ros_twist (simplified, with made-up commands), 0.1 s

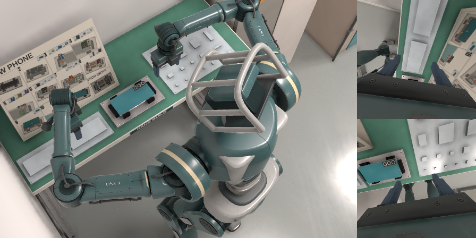R 419 -99 137, 0 0 -100, -15 -99 0, 80. L 484 301 121, 0 0 -100, 99 -16 0, 80. Base. Camera -268 618 1725, 29 -34 -90, -71 -70 4

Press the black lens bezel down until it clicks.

right_twist: {linear: {x: -0.023, y: -0.037, z: 0.014}, angular: {x: 0.00, y: 0.00, z: 0.00}}
right_gripper: {position: 0.080}
left_twist: {linear: {x: 0.000, y: 0.000, z: 0.000}, angular: {x: 0.00, y: 0.00, z: 0.00}}
left_gripper: {position: 0.080}
cmd_vel: {linear: {x: 0.000, y: 0.000}, angular: {z: 0.00}}
